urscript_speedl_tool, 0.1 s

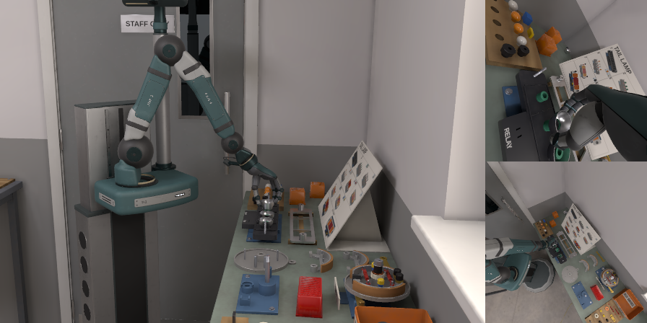R 88 558 1772, 11 97 -23, 91 0 41, 42, tips 15 17 125, 23 73 125, 7 74 125. Base. Camera 627, 0 23 97, 100 -1 0

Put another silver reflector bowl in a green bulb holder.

speedl(in_tool([0.010, 0.000, 0.029, 0.05, 0.00, 0.04]), a=5)
rq_move(184)
set_thumb([0.000, 0.000, 0.000])
set_index([0.000, 0.000, 0.000])
set_middle([0.000, 0.000, 0.000])
set_base([0.000, 0.000, 0.00])
